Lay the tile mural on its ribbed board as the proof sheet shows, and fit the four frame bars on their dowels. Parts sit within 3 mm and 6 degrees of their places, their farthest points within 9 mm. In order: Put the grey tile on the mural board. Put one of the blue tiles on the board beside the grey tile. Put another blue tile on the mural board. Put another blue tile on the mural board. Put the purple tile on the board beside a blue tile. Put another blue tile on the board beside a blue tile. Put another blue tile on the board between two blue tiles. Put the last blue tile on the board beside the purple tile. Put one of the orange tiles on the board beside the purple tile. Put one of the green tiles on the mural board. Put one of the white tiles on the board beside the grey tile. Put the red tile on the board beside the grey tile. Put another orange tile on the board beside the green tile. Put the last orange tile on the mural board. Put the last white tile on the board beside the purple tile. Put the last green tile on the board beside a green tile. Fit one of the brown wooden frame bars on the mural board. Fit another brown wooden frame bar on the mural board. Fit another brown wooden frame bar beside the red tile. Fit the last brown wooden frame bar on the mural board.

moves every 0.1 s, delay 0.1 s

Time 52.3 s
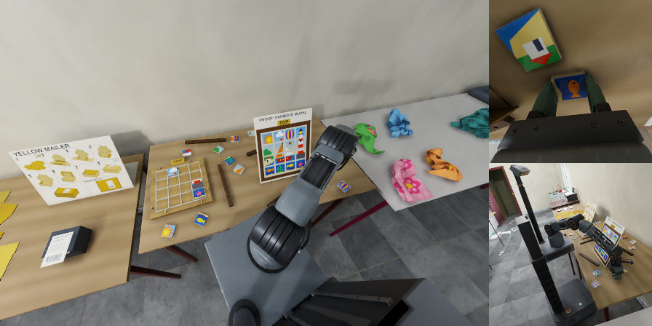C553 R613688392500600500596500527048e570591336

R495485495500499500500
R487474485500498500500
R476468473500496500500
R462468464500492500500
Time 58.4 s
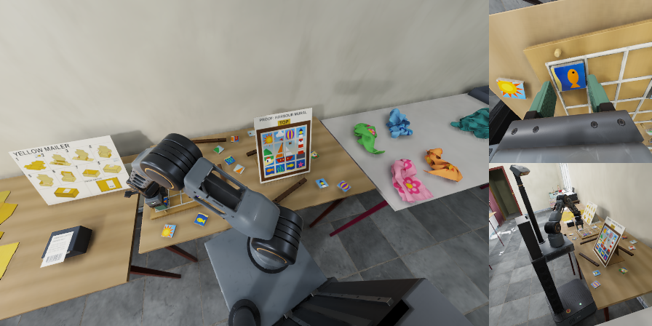C553 R407679325499600500471500596054e463569302

R564496515499511500500
R568499515500511499500
R569500515500511499500
R569500515500511500500
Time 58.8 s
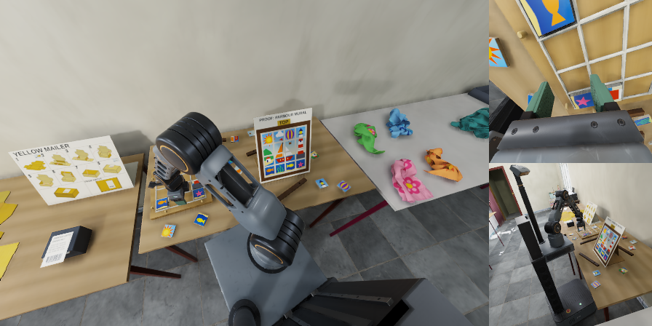C553 R436676332500600500487500599062e479555307

R570500514500512500500
R570501513500512499500
R569501513500511499500
R569501513500511499500
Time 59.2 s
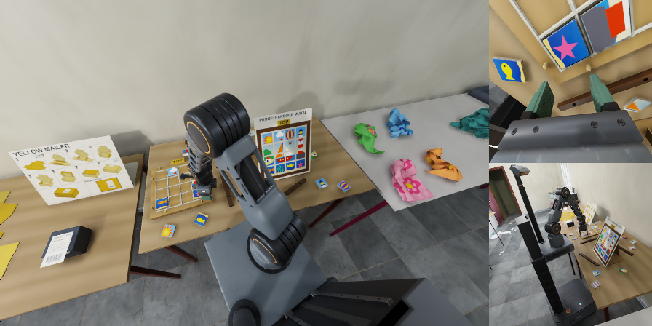C553 R465676339499600500504501600062e493549312

R570500512500511499500
R571500511500511499500
R571500511500511499500
R571500510500512499500
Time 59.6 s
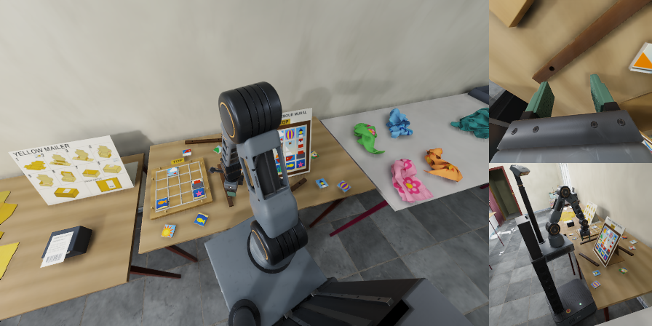C553 R491676343499600499519501598062e505547315

R570500510500512499500
R571500510501511499500
R571501509501511499500
R572500508500511499500
